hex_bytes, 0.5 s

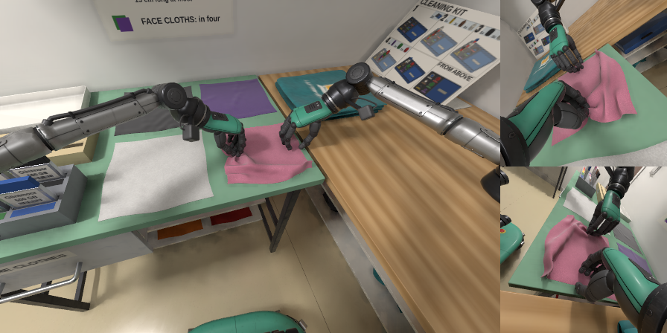R 149 402 422, -6 100 -5, -100 -6 -4, 21, tips 15 31 123, 21 66 125, 4 68 125, -13 67 122, -27 70 109. L -32 402 386, 11 99 0, -92 10 -38, 0, tips 17 -48 120, 21 -59 126, 4 -52 124, -12 -50 122, -28 -52 110. Base. Head -10 38. Camera 1217, 3 77 64, 100 -4 0

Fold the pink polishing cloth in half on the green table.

8028458007AC8007FCFFF8148E57B07FA7627D58007987E78007A48007FD7A3801800800800800800800FFF800800800800800800800800800800800800800800800800800800800800
